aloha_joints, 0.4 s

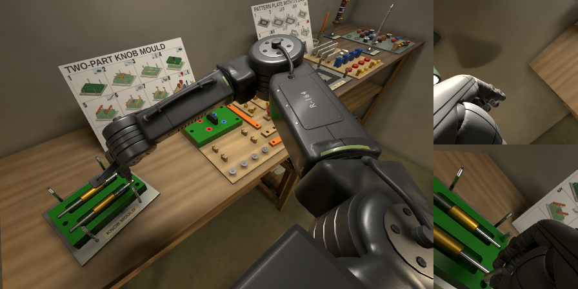R joints 100 35 -108 119 53 -68 84, 497 -59 117, 0 -1 -100, 98 19 0, 4, tips 13 30 105, 19 47 106, 5 45 105, -8 35 47, -18 35 43. L joints -7 118 25 110 103 -64 33, 477 343 345, 0 0 -100, -100 0 0, 81, tips 13 10 103, 18 -89 104, 3 -90 105, -11 -90 102, -24 -88 86. Torso joints 667. Base. Head -38 46. Camera 117 -49 539, 55 -43 -72, -62 -78 0
[-0.114, 2.060, 0.445, 1.918, 1.797, -1.114, 0.579, 1.00, 0.013, 0.010, 0.103, 0.018, -0.089, 0.104, 0.003, -0.090, 0.105, -0.011, -0.090, 0.102, -0.024, -0.088, 0.086, 1.750, 0.614, -1.882, 2.074, 0.933, -1.183, 1.460, 0.05, 0.013, 0.030, 0.105, 0.019, 0.047, 0.106, 0.005, 0.045, 0.105, -0.008, 0.035, 0.047, -0.018, 0.035, 0.043, 0.667, 0.000, 0.000, 0.000, -0.669, 0.797]

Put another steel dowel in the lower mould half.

[-0.112, 2.062, 0.447, 1.914, 1.803, -1.117, 0.576, 1.00, 0.013, 0.010, 0.103, 0.018, -0.089, 0.104, 0.003, -0.090, 0.105, -0.011, -0.090, 0.102, -0.024, -0.088, 0.086, 1.704, 0.196, -1.812, 1.753, 0.992, -1.219, 1.491, 0.00, 0.012, 0.042, 0.100, 0.018, 0.041, 0.103, 0.005, 0.039, 0.102, -0.009, 0.036, 0.047, -0.018, 0.035, 0.043, 0.665, 0.000, 0.000, 0.000, -0.668, 0.797]
